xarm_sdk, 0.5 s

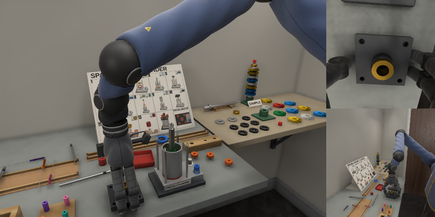R 517 239 822, -1 -1 -100, -100 4 1, 85, tips 0 -52 177, 15 55 178, -15 55 178. Base. Camera 56 308 1234, 86 -36 -36, -39 -92 -2
arm.set_servo_cartesian([517.2, 239.1, 821.7, 179.7, -0.4, -92.5])
arm.set_gripper_position(473)
arm.move_thumb(0.0, -52.4, 176.6)
arm.move_index(15.2, 54.8, 178.1)
arm.move_middle(-15.2, 54.7, 177.9)
base.move(0.0, 0.0, 0.0)

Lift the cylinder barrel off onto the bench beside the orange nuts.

arm.set_servo_cartesian([517.0, 238.8, 820.6, 179.9, -0.5, -92.5])
arm.set_gripper_position(569)
arm.move_thumb(0.0, -60.2, 176.6)
arm.move_index(15.2, 64.4, 177.2)
arm.move_middle(-15.2, 63.6, 178.9)
